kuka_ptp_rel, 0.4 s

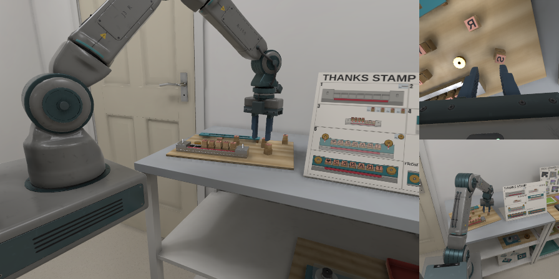R joints 13 37 -15 96 12 49 -34, 555 -215 70, 0 1 -100, 2 -100 -1, 34. Torso joints 482. Base. Camera -148 -553 276, 76 59 -27, 61 -79 0

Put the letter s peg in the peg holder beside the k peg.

PTP_REL {A1 0.11, A2 2.68, A3 -2.35, A4 -4.18, A5 2.44, A6 2.31, A7 9.28}
